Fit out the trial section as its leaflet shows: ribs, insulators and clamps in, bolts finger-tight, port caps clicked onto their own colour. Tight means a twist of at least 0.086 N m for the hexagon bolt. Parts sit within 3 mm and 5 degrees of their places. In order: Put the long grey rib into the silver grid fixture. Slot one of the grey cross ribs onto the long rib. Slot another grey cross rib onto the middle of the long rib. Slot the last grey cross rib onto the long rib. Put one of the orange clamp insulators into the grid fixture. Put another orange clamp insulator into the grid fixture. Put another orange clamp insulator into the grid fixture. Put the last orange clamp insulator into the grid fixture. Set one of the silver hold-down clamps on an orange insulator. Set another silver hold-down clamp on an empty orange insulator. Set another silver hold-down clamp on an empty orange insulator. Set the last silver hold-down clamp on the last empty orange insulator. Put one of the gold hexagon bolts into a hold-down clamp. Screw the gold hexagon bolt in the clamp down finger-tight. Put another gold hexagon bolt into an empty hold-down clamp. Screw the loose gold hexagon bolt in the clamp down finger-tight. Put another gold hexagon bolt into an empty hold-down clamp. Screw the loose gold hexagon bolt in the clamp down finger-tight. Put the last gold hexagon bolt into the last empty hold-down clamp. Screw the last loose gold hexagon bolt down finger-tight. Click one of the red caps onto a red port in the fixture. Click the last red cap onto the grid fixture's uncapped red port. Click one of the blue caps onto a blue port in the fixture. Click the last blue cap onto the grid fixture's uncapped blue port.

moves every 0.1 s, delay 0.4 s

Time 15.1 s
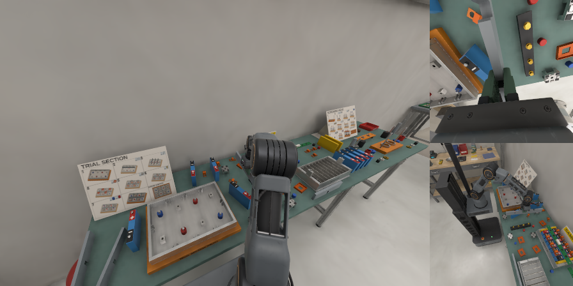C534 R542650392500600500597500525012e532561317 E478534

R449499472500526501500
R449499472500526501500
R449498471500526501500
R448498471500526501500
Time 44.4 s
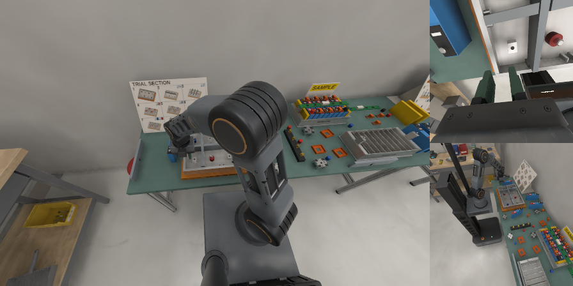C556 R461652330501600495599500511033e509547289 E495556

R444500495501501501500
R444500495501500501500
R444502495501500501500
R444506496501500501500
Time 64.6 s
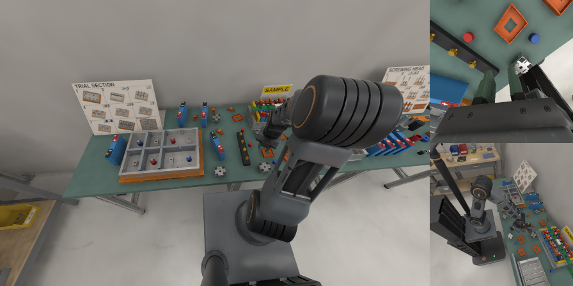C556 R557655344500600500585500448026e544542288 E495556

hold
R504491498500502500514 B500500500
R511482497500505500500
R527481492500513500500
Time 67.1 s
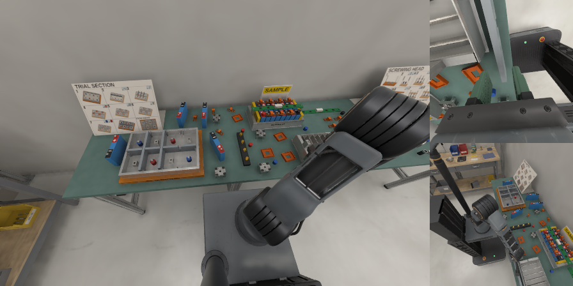C556 R613664328500600500510500401040e570550291 E495556

R500514500
R500507500
hold
hold
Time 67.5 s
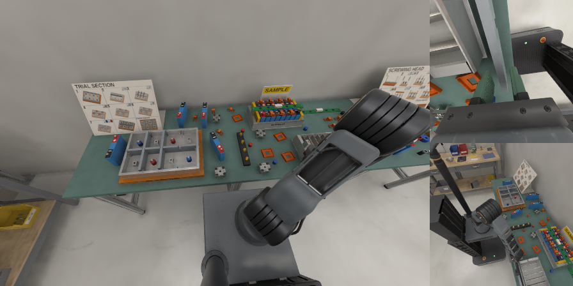C556 R613673328500600499510499401032e574554295 E495556

R500500500500500500468
hold
hold
hold
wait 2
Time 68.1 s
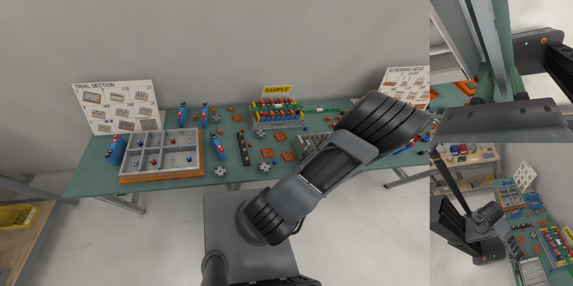C556 R613676328500600500510500401032e576556297 E495556

hold
hold
hold
hold
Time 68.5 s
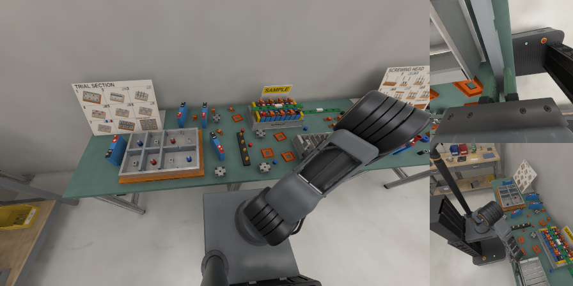C556 R613676328500600500510500401012e576556297 E495556

R500489500
R500477500
R501462500
R499451500
R491447503500497499500
R481450506500494499500
R468461510500491499500
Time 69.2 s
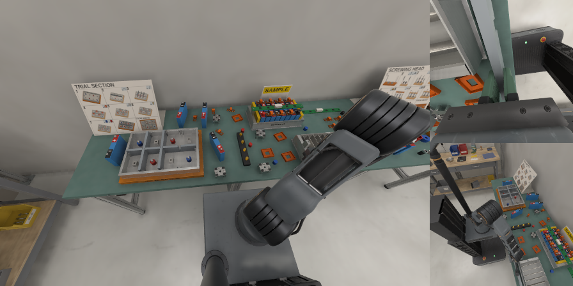C556 R613672328499600499511499401012e573554295 E495556

R457471513500488499500
R450481515500486500500
R448489516500485500500
R447495516501484500500
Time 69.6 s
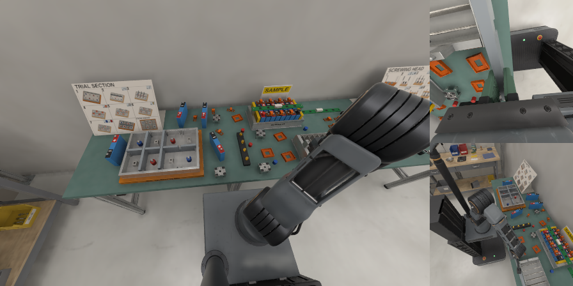C556 R609651329499600499514500401012e562545286 E495556

R446498516501484500500
R445499515501485500500
R445500514500485499500
R445499512501484499500
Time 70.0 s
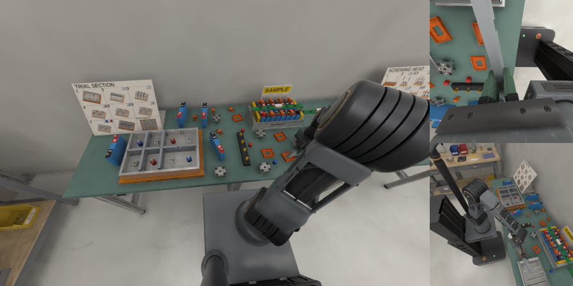C556 R589643335500600499533499406012e549541281 E495556

R444499510501484500500
R444499508501485500500
R443500506500484500500
R444500503501484500500
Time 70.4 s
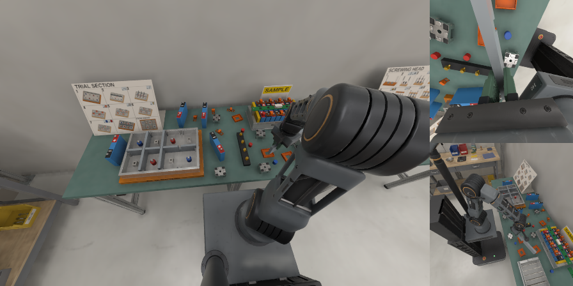C556 R566642340500600499554499416012e543540279 E495556

R444500501501484500500
R444499499501485500500
R443499498500485500500
R443499497500485501500
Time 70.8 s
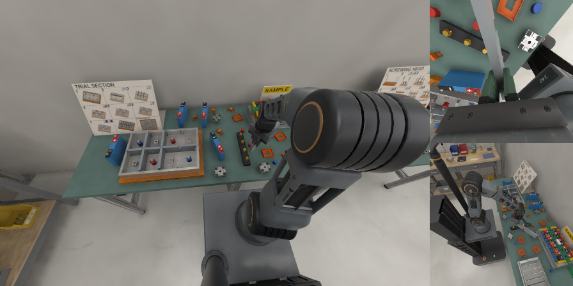C556 R543642343500600499572499430012e538539278 E495556

R443499496501484501500
R444500494501484500500
R444500492501485500500
R443499491501485501500
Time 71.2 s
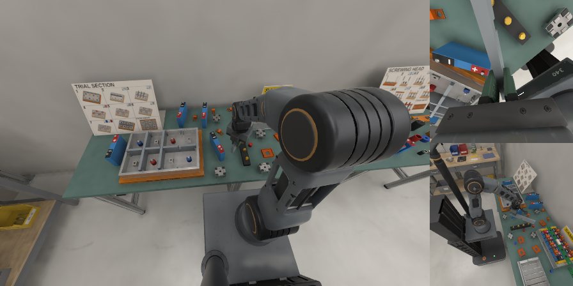C556 R520642343501600499585499448012e534539278 E495556

R443499491501485501500
R444500491501484500500
R444502492501484500500
R444505492501485501500
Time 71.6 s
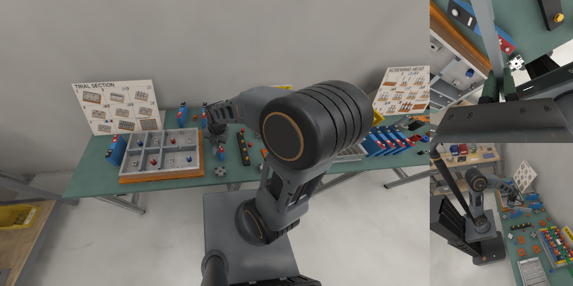C556 R496643340501600499595499469012e528540281 E495556

R447509492501486501500
R457512493501489501500
R469514495501492500500
R481515497501495500500
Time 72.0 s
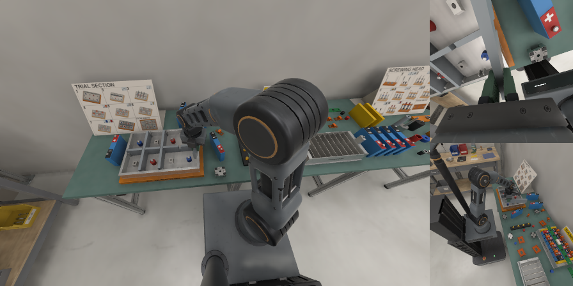C556 R473643336501600499600499491012e519543285 E495556

R490514499501497501500
R496508500
hold
R500499500501500500500
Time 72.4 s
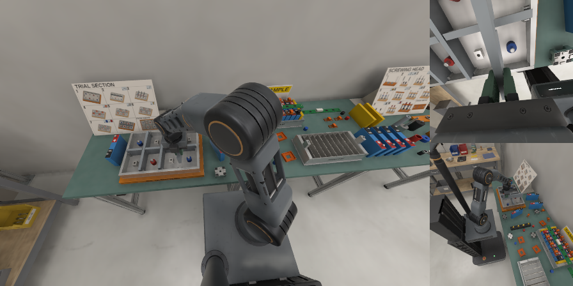C556 R455648332500600499600500508012e508548289 E495556

hold
hold
R500501500502500500500
R500503500503500500500
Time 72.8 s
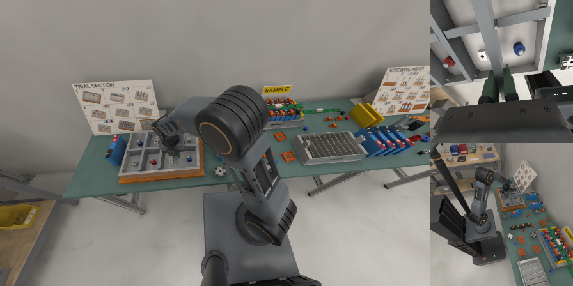C556 R453652332500600499599500510012e505550291 E495556

R500504499
R500504500
R500505500
R500505500
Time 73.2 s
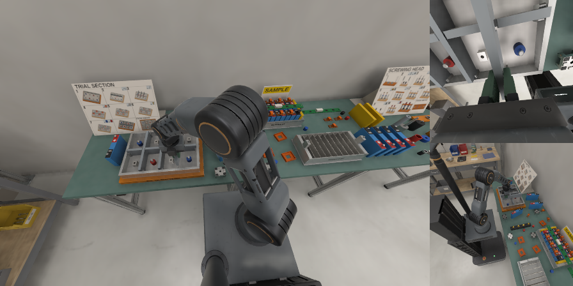C556 R453653332500600500599500511012e505550291 E495556

R501505500
R501504500
R500504500
R500504500
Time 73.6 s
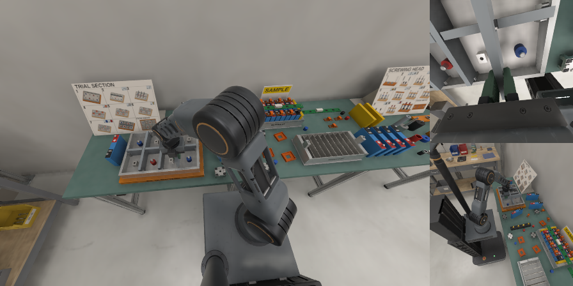C556 R452655332500600501599500511012e504550291 E495556

R500505500
R501505500
R500505500
R500504500
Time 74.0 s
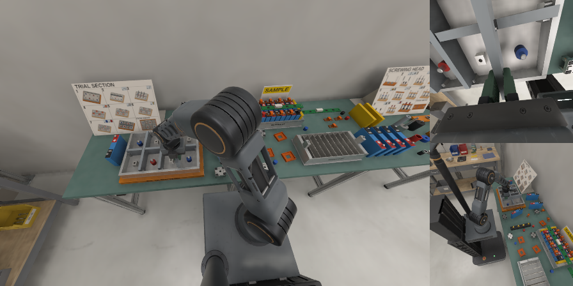C556 R452657332500600501599500511012e503551292 E495556

R500504501
R501504500
R500505500
R500505500
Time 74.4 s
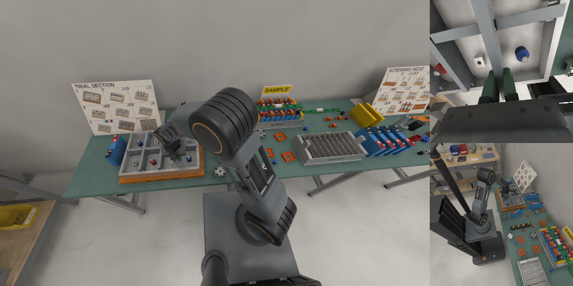C556 R452660332500600501599500511012e502552293 E495556

R500505500
R501504500
R500504500
R500504500
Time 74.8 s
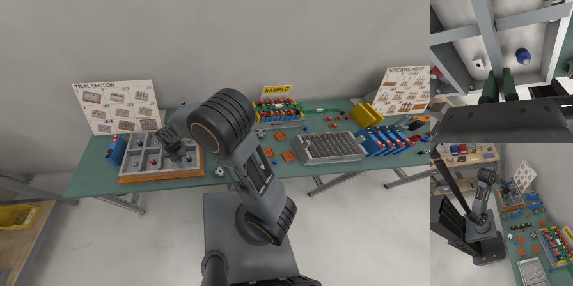C556 R452662332500600501599500511012e501553294 E495556

R500505500
R500505500
R501505500
R500503500
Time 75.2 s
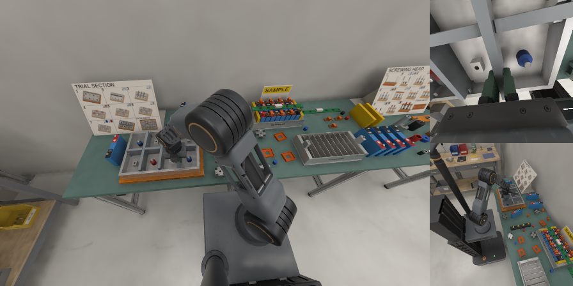C556 R453665332500600501599500511012e500554294 E495556

hold
R500499500
hold
hold
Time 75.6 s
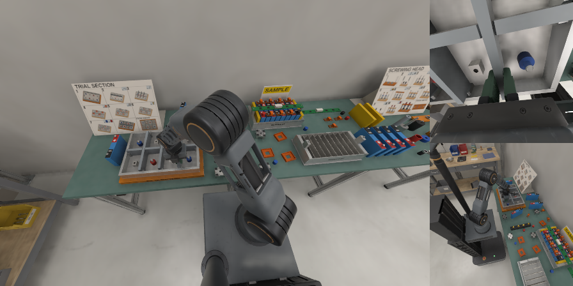C556 R452667332500600501599500511012e499555295 E495556

hold
hold
hold
R500500500500500500514
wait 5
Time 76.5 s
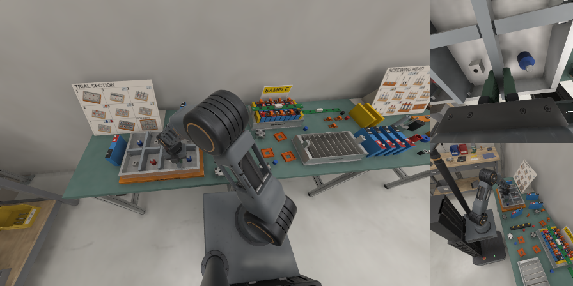C556 R452667332500600501599500511012e499555296 E495556

hold
hold
R501494501
R502484502
